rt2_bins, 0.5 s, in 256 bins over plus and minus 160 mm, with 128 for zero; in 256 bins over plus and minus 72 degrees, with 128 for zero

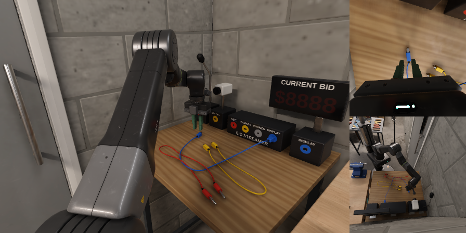R 765 -49 52, 0 -1 -100, -36 -93 1, 20. Base. Camera -74 -157 420, 91 23 -35, 23 -97 -5

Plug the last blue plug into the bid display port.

0 128 126 125 132 127 128 209 128 128 128
